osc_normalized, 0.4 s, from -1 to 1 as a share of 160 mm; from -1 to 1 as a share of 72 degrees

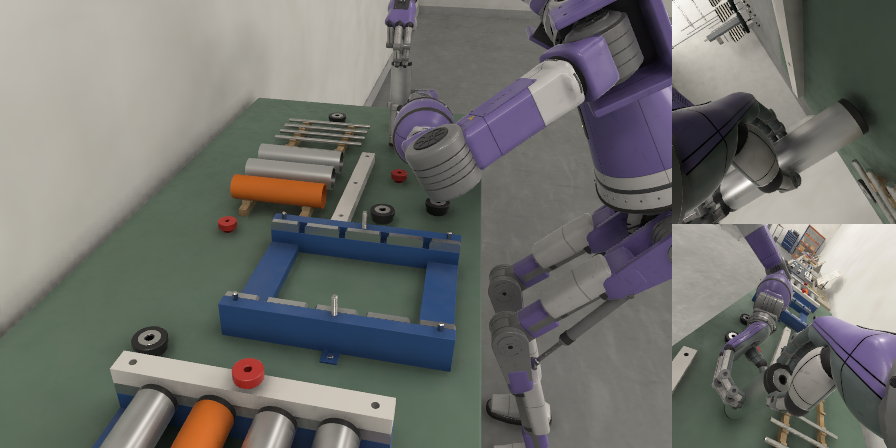R 423 -152 1006, -1 17 -98, 1 98 17, 38, tips 17 20 124, 23 73 125, 5 74 125, -10 43 56. L 416 -132 905, 70 -70 -15, 71 69 10, 42, tips 14 -18 124, 21 -74 125, 4 -74 126, -12 -74 122. Base. Camera 299 1169 1345, 18 -84 -51, -98 -21 1

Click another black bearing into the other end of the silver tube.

[-0.002, 0.003, -0.030, 0.000, 0.000, 0.000, 0.51, -0.018, -0.123, 0.067, 0.011, 0.068, 0.023, 0.000, 0.065, 0.028, 0.000, 0.000, 0.000, 0.000, 0.000, 0.000, 0.000, 0.000, 0.000, 0.45, 0.000, 0.000, 0.000, 0.000, 0.000, 0.000, 0.000, 0.000, 0.000, 0.000, 0.000, 0.000, 0.000, 0.000, 0.000]
